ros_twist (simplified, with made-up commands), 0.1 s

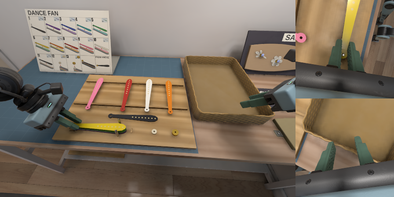R 489 -310 121, 42 29 -86, 56 -83 -1, 39. L 415 266 47, 1 -46 -89, -100 -1 -1, 13. Base. Camera 215 4 431, 65 4 -76, 6 -100 0

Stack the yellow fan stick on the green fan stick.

right_twist: {linear: {x: 0.000, y: 0.000, z: 0.000}, angular: {x: 0.00, y: 0.00, z: 0.00}}
right_gripper: {position: 0.040}
left_twist: {linear: {x: 0.000, y: 0.000, z: -0.005}, angular: {x: 0.00, y: 0.00, z: 0.00}}
left_gripper: {position: 0.010}
cmd_vel: {linear: {x: 0.000, y: 0.000}, angular: {z: 0.00}}
